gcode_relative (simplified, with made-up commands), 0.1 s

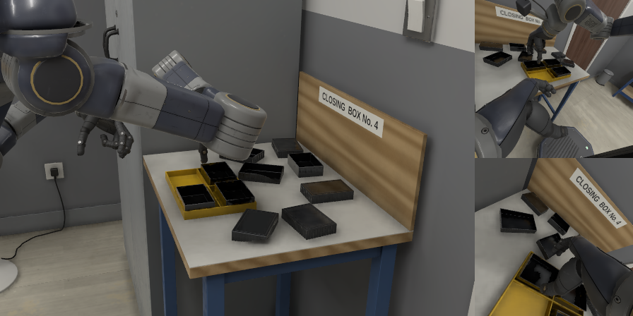R 493 74 66, 0 0 -100, 98 -18 0, 73, tips 15 2 124, 24 90 126, 6 90 125, -10 41 57, -22 41 52. L 244 198 81, -38 -69 -62, -88 48 0, 77, tips 15 -1 124, 24 -92 125, 6 -92 125, -10 -40 66, -21 -39 60. Base. Camera -38 -952 514, 45 81 -37, 88 -48 1

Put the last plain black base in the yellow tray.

T1 G91 G1 X25.8 Y-3.9 Z5.9 A0.0 B0.1 C-1.0 S79.4
T1 M100 (ring) 0.1 -1.2 0.1
T2 G91 G1 X0.0 Y0.0 Z0.0 A0.0 B0.0 C0.0 S77.3
